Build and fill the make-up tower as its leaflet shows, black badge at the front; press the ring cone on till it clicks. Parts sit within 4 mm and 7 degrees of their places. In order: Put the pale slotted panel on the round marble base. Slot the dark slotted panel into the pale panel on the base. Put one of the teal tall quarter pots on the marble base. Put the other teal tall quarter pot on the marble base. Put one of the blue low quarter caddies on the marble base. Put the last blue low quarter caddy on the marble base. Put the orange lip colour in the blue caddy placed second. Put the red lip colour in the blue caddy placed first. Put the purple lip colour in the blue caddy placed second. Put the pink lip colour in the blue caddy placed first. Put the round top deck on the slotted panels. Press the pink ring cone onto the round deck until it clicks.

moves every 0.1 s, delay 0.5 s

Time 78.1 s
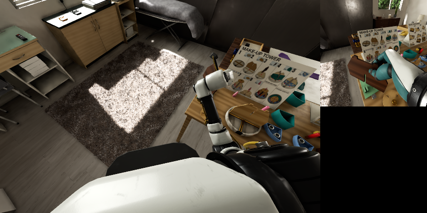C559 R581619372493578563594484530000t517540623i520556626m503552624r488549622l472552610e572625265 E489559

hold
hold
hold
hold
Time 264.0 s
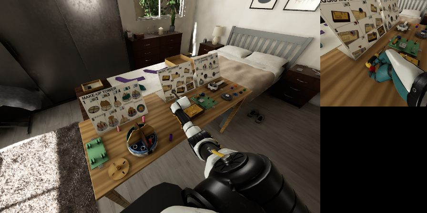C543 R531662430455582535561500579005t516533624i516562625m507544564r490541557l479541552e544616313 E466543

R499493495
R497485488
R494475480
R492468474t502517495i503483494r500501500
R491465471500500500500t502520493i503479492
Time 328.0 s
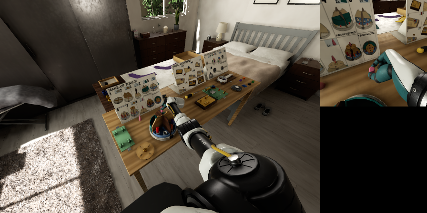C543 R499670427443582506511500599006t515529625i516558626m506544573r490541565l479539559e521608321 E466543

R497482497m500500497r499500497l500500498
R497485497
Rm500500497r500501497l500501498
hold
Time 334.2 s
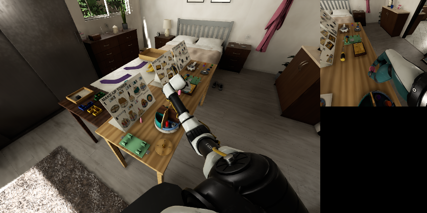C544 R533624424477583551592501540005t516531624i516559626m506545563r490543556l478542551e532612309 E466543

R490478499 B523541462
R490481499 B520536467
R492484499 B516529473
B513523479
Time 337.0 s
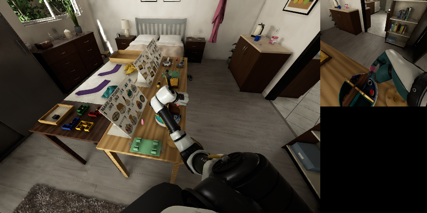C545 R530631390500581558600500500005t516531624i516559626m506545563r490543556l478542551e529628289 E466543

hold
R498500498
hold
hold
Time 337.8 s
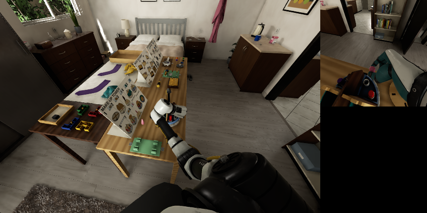C545 R534651390510582557598500482005t516531624i516559626m506545563r490543556l478542551e527629287 E466543

R499497497
R499497497
R499499497
hold
R498500498
hold
R494503503
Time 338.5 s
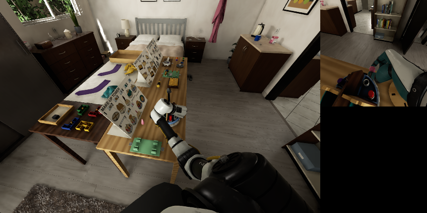C545 R534650389510582557598500482005t516531624i516559626m506545563r490543556l478542551e528629287 E466543

R490508508
R486511513
R485512514
R488510511
R493509505
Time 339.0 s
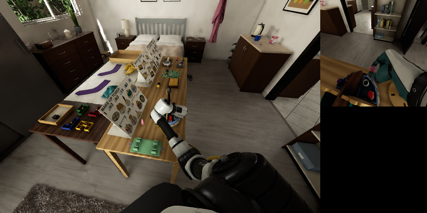C545 R534650389510582557598500482005t516531624i516559626m506545563r490543556l478542551e527628287 E466543

R496506500501499500500
hold
Ri508463479
hold
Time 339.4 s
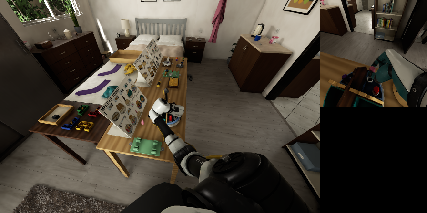C545 R529655396510582556598500482005t516531624i516559626m506545563r490543556l478542551e521626291 E466543

R497497499
hold
hold
hold
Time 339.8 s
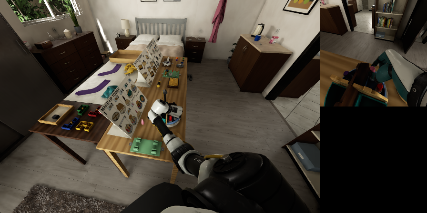C545 R529658396510582556598500482005t515531624i516558626m506545563r490543556l478542551e521626291 E466543

hold
hold
R499496499
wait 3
R497497499
R496498500
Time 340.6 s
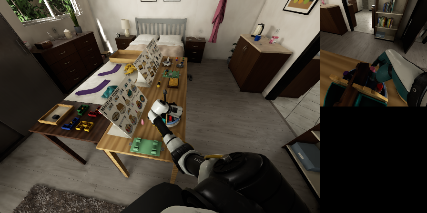C545 R529658396510582556598500482005t515531624i516558626m506545563r490543556l478542551e521626291 E466543

R495499500
R496499500
R497499499
R497499499
R497500499
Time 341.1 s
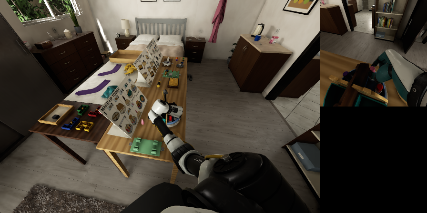C545 R529658396510582556598500482005t515531624i516558626m506545563r490543556l478542551e521626292 E466543

R497500499
R497500500
R496501500
R496501500
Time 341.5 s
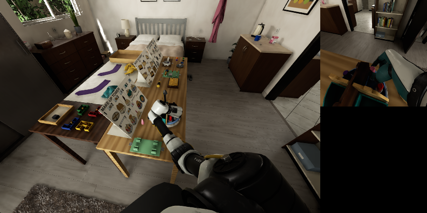C545 R529659396511582556598500482005t515531624i516558626m506545563r490543556l478542551e520625292 E466543

R496500499
R497499499
R497498500
R497497500502499501500
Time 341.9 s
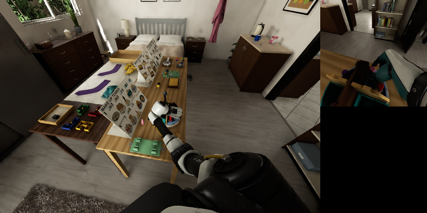C545 R529662397511582556598500482005t515531624i516558626m506545563r490543556l478542551e520625292 E466543

R496496500
R496496500
R496496500
R496496500
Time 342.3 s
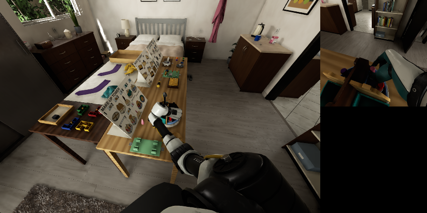C545 R529664397511582556598500482005t515531624i516558626m506545563r490543556l478542551e520625291 E466543

R496493500
hold
hold
hold
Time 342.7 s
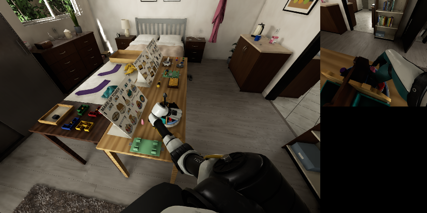C545 R529665397511582556598500482005t515531624i516558626m506545563r490543556l478542551e520625292 E466543

hold
hold
R496494500
Rt503526490i506471486
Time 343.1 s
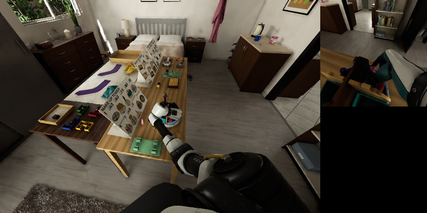C545 R529665397510582556598500482005t515531624i516558626m506545563r490543556l478542551e520625291 E466543

Rt501509498i502490497
Rt500499500i500501500
Rt500497500i500503500
Rt500496500i499505500
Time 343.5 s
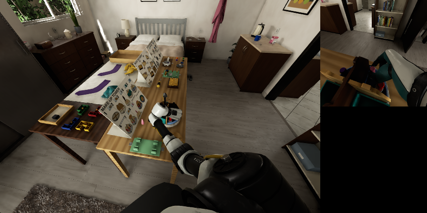C545 R529665397511582556598500482006t515531624i516558626m506545563r490543556l478542551e520626292 E466543

Rt500492500i499511499m500498503r500498503l500498503
Rm500499503r500499503l500499503
R496493500t500498500i500505499m500499508r500498507l500499504
Rt500502500r500499504l500499502
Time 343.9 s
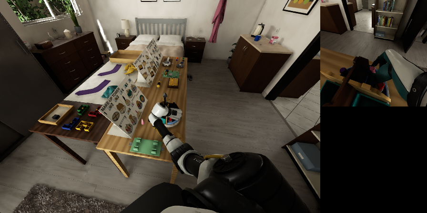C545 R529665397510582556598500482009t515529624i516560626m506545563r490543556l478542551e520625292 E466543

Ri500499500m500500506l501497504
Rm500500502r500500502l501498503
Rm500500502l501499503
Rm500500502r500500502
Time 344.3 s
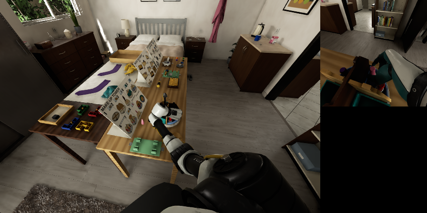C545 R529665396510582556598500482020t515522624i515570625m506544567r490542559l478541554e520625291 E466543

R496491500i500499500r500500502l500500501
R497484498l500500501
R498477495501497500500t500493500i500506500m500500501
R498476486500492500500i500507500r500499501
R498477476499487500500
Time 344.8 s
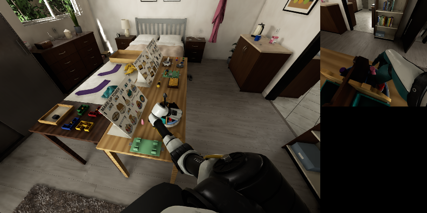C545 R529665396510582556598500482017t516524624i515570625m506543573r490541564l479538558e520625291 E466543

R498481465499482500500
R499487458498479499500
R499495453498476499500
R497501449498473499500
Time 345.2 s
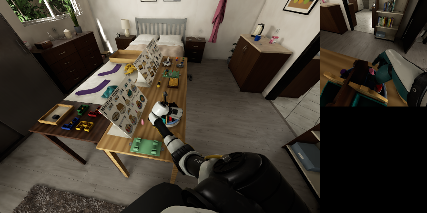C545 R529659394508583556599500486024t515520624i515574625m506543574r490541565l478538559e523627289 E466543

R496510449498473499500
R495517451498475499500
R495521458498478499500
R495521463498480499500
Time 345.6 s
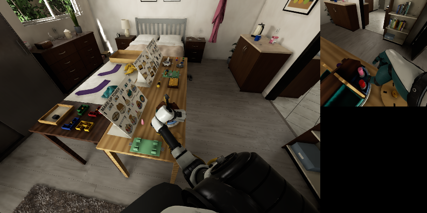C545 R529653376490584553598500519027t515518624i515576625m506543574r490540566l478538559e537634272 E466543

R496519469499483500500
R496516474499487500500
R496511483499492500500
hold
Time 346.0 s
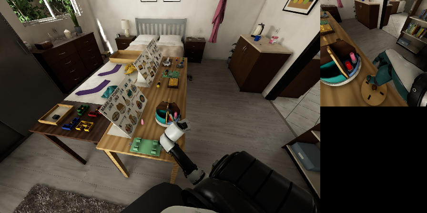C545 R528658359476586546588499547027t515518624i515576625m506543574r490540566l478538559e552635250 E466543

hold
R496502497
hold
hold
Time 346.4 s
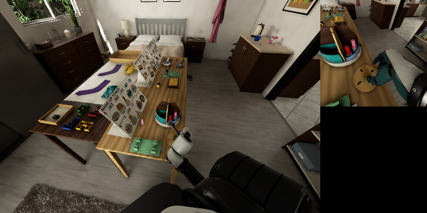C545 R527663349469587539578500563027t515518624i515576625m506543574r490540566l478538559e560632239 E466543

hold
R493515502
R491528507
R490533509501498500500
R491529507
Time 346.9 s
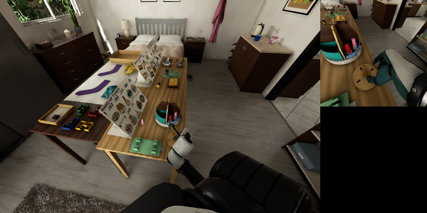C545 R527663349468587539578500563027t515518624i515576625m506543574r490540566l478538559e560631239 E466543

R493524504
R494519501
R496515499
R497512497
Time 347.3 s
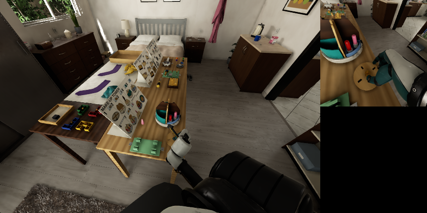C545 R525672352468587539577500564027t515518624i515576625m506543574r490540566l478538559e556633240 E466543

R497508497
hold
hold
hold
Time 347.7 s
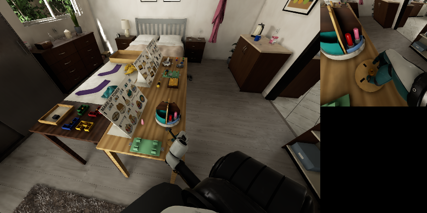C545 R524680354468586539577500564027t515518624i515576625m506543574r490540566l478538559e553634241 E466543

Rt500505500i500495500
hold
Rt500505500
Rt500504500i500496500
Rt500504500i500496500
Ri500496500
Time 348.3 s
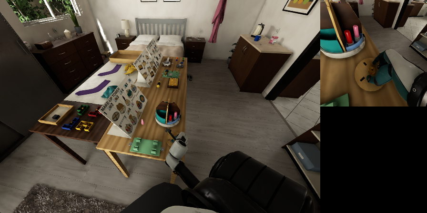C545 R524681354468586539577500564026t516518624i515575625m506543574r490540566l478538559e553634241 E466543

Rt499504500i499496500
Rt499504500i499496500
Rt499504500i500495500
Rt500499500i501495500
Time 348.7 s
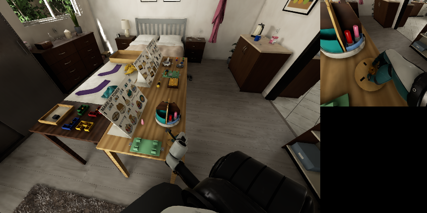C545 R524681354468586539577500564017t516524624i515570625m506543574r490540566l478538559e553634241 E466543

Ri501495500
Rt501508498i501493498
Rt502523493i503481492m500500497r500501498l501501498
Rt503535486i505470485r500500497
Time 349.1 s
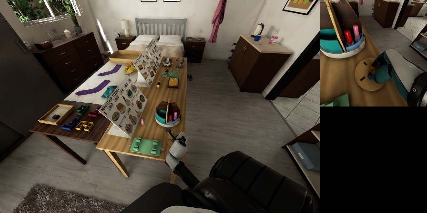C545 R524681354468586539577500564011t515528625i515565626m506543574r490540566l478538559e553634241 E466543

Rt504536485i506468484m500500497l501501497
Ri506468484m500500497r500500497
R498498497m500500497r500500497l500500498
R498492497m500500497r500500497l500500498
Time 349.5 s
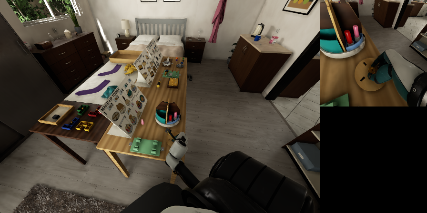C545 R524682354468586539577500564009t515528624i516562625m506543574r490540566l479539559e553634241 E466543

R497486498m500500497r500500497l500500498
R497483497
R497486497m500500497r500501497l500501498
R497494497
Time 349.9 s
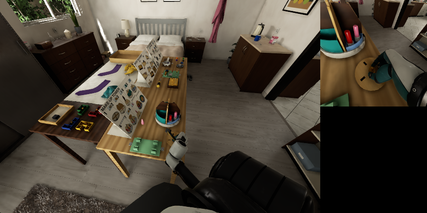C545 R524681354468586539577500564008t515530624i516562625m507544570r490540562l479540556e553634241 E466543

Rm500500497l500501498
Rm500501498r499501498
hold
hold
